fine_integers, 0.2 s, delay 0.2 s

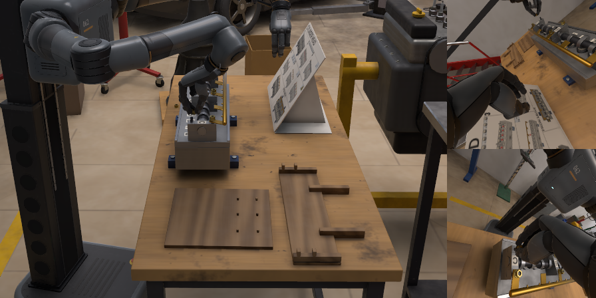R 479 -164 215, 0 9 -100, -98 19 2, 4, tips 16 38 123, 24 58 124, 6 59 124, -13 42 57. L 620 341 235, 1 0 -100, -27 96 0, 20, tips 17 -29 123, 25 -65 125, 6 -65 124, -13 -40 67. Base. Camera 927 -1641 865, -21 87 -45, 97 24 0
47885,-16398,21478,-19606,23842,1112,378,1607,3810,12260,2447,5778,12425,560,5898,12412,-1348,4205,5688,62006,34075,23490,-4196,31049,32,2009,1700,-2859,12323,2518,-6537,12482,560,-6499,12441,-1310,-4016,6664,0,0,0

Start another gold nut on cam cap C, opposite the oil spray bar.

46904,-15336,21122,-20673,23177,1597,0,1847,5218,11778,2352,5039,12185,560,5142,12041,-1326,4129,5739,62029,34000,23470,-4196,31051,29,2042,1714,-2878,12328,2513,-6469,12415,560,-6442,12402,-1328,-4010,6603,3,0,-4
